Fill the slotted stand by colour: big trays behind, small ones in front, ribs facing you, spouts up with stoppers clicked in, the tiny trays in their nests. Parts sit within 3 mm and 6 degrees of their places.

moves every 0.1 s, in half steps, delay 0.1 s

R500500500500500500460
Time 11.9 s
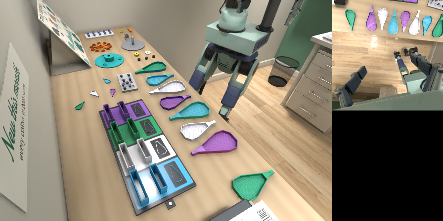C543 R575548408500600500426500567138e585465495

R490508502500496500460
R476520505500488500460
R459534508500474500460
R444544513500460500460
R434554515500446500460
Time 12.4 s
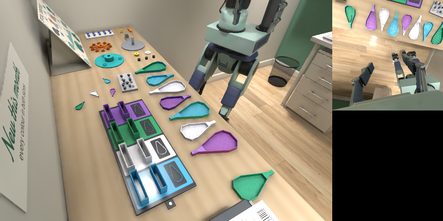C543 R569553409500600500417500555091e584466494

R427560516500434500460
R424562516500426500467
R427558516500422500500
R427558516499418501500
R427558516499418501500
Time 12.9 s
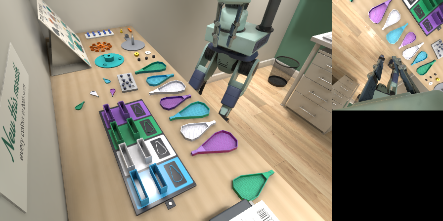C543 R549569413501600500400501492036e579467490

R428558518500418503500
R427560516500418503500
R427560516500422500500
R423562518500426500500
R428558515499438501500
